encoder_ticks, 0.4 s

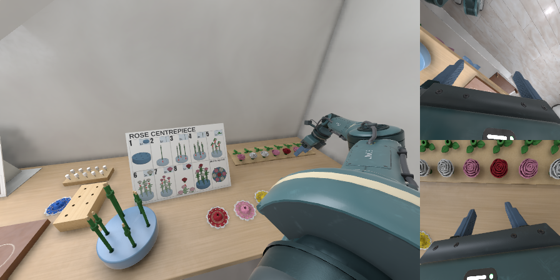R joints 69 96 -94 33 -50 66 -54, 217 -833 100, 34 -8 -94, -28 -96 -1, 64. L joints 126 79 -109 124 -75 100 -134, 338 331 235, 0 0 -100, 0 100 0, 110. Torso joints 370. Base. Head -43 30. Camera 96 -62 523, 64 -59 -50, -68 -73 0
2831,3137,979,2424,1474,2802,1433,64,3486,2942,805,3462,1196,3182,522,110,370,0,0,2048,1561,2387

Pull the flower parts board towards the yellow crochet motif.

2810,3102,1108,2625,1163,2712,2022,64,3486,2942,805,3462,1196,3182,521,110,370,0,0,2048,1562,2387
